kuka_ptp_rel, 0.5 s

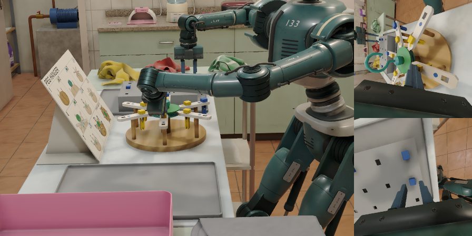R joints 101 111 -102 123 -95 91 -58, 253 -483 110, -1 -1 -100, -94 34 0, 32. L joints 78 10 -82 55 -54 79 8, 496 -69 130, -40 -65 -65, 33 56 -76, 0. Torso joints 384. Base. Camera 1038 1613 697, -31 -89 -32, -94 34 -3

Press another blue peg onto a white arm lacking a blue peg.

R: PTP_REL {A1 -0.82, A2 -0.17, A3 -1.23, A4 -0.41, A5 -0.81, A6 -1.87, A7 -0.14}
L: GRIP(0.2)
